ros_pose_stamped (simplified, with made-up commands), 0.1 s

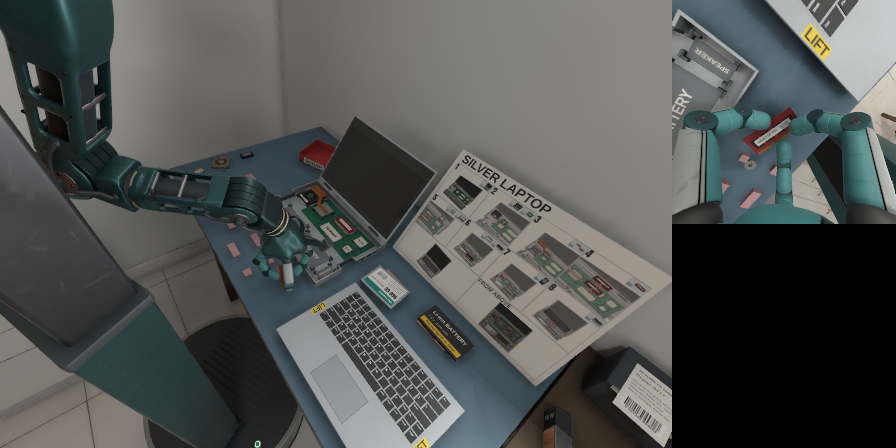R 155 -159 833, -17 -16 -97, -95 27 13, 27, tips 0 -26 137, 13 8 133, -21 12 137. Base. Camera -140 -401 1419, 63 29 -72, 49 -87 8
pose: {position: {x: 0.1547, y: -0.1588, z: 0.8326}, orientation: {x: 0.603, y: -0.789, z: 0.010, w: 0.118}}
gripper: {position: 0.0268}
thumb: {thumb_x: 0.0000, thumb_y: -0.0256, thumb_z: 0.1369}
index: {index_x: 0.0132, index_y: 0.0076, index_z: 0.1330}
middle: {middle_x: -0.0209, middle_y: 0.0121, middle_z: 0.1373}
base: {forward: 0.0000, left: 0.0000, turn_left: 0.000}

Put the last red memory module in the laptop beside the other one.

pose: {position: {x: 0.2027, y: -0.1752, z: 0.8368}, orientation: {x: 0.639, y: -0.761, z: 0.010, w: 0.112}}
gripper: {position: 0.0122}
thumb: {thumb_x: 0.0000, thumb_y: -0.0202, thumb_z: 0.1342}
index: {index_x: 0.0129, index_y: 0.0077, index_z: 0.1329}
middle: {middle_x: -0.0143, middle_y: 0.0085, middle_z: 0.1333}
base: {forward: 0.0001, left: 0.0000, turn_left: 0.000}
